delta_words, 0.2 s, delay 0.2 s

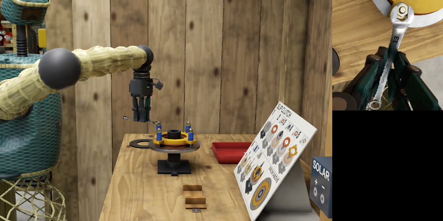R -92 337 1617, -1 100 -1, -53 -1 -85, 13. Base. Camera 512, 0 19 98, 100 -1 0

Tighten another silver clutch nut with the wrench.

R right 19 up 1 away 20 cw 22 close 13 B500500500
